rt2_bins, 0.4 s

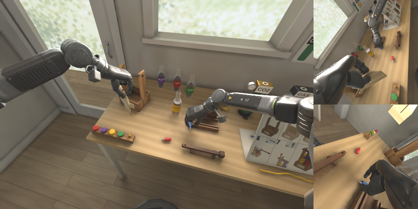R 483 -238 45, 0 -1 -100, 13 99 -1, 10, tips 15 29 125, 15 64 125, 7 44 75, -10 40 66, -22 39 60. L 490 86 291, 0 0 -100, -43 90 0, 1, tips 16 -38 124, 24 -53 126, 7 -54 125, -10 -43 56, -22 -41 51. Base. Head -5 46. Camera 74 -8 655, 69 -6 -72, -9 -100 0

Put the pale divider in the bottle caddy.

0 128 128 121 128 128 128 229 128 128 128 128 128 128 128 128 128 128 128 128 128 128 128 128 128 128 128 128 128 255 128 128 128 128 128 128 128 128 128 128 128 128 128 128 128 128 128 128 128 128
